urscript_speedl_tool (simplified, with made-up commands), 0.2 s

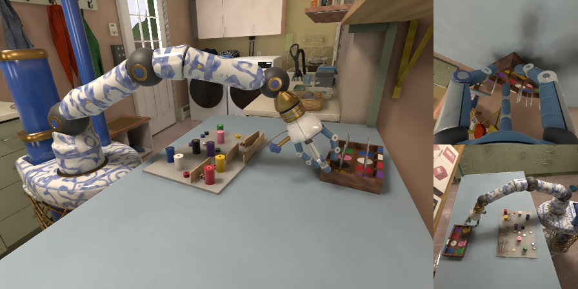R 272 305 568, 55 83 -12, 28 -4 96, 36, tips 0 -26 147, 23 13 147, -23 13 147. Base. Camera 365, -2 39 92, 100 5 0

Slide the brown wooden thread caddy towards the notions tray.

speedl(in_tool([0.054, 0.003, 0.081, 0.00, 0.00, 0.00]), a=5)
rq_move(189)
set_thumb([0.000, 0.000, 0.000])
set_index([0.000, 0.000, 0.000])
set_middle([0.000, 0.000, 0.000])
set_base([0.000, 0.000, 0.00])
